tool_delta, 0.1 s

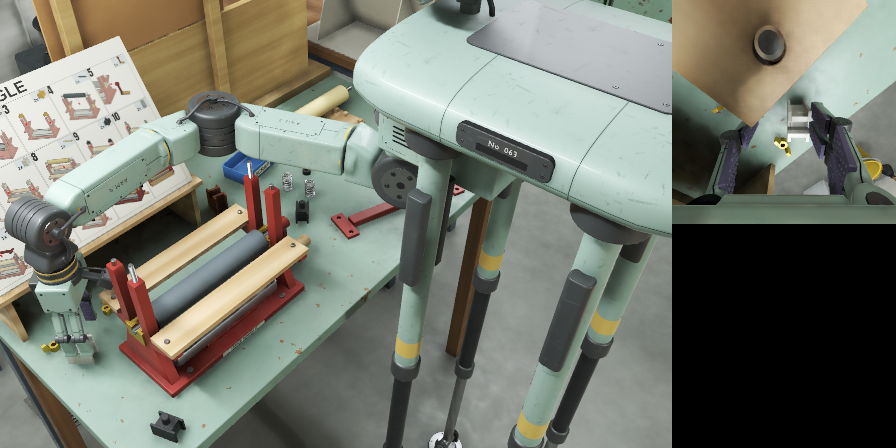R -431 876 693, 0 100 0, 3 0 -100, 65. Base. Camera 928, 0 67 74, 100 0 0

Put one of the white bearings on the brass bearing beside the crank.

R500500500500500500464 B500500500
